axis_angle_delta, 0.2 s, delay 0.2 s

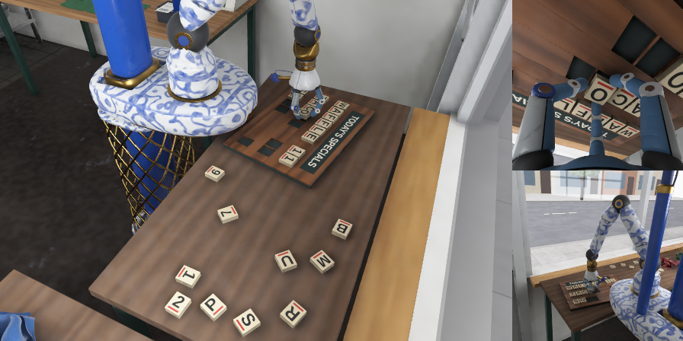R 346 166 40, 7 -8 -99, 18 98 -7, 41, tips 0 -25 145, 27 13 146, -27 13 146. Base. Camera 658 -837 777, -31 65 -69, 90 43 0

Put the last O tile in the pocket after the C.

position: -0.3 0.3 -0.7; rotation: 0.97 0.22 0.06 0.5; gripper: 2.5; thumb: 0.0 0.0 0.0; index: -0.7 -0.1 -0.2; middle: 0.7 -0.1 -0.2
base: 0.0 0.0 0.0
